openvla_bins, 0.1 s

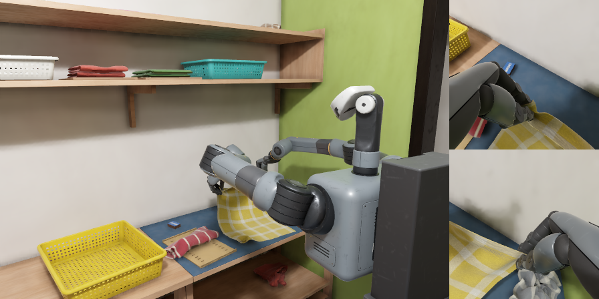R 188 142 1649, -7 94 35, -51 -33 79, 0, tips 15 42 124, 24 52 125, 6 51 126, -13 48 121. L -24 181 1499, 23 73 65, 96 -28 -2, 0, tips 17 -39 125, 24 -51 125, 6 -50 126, -13 -47 121. Base. Camera 663, -2 -98 -20

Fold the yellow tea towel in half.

128 128 127 128 128 128 0 128 128 128 128 128 128 128 128 128 128 128 128 128 128 128 127 128 128 0 128 128 128 128 128 128 128 128 128 128 128 128 128 128 128
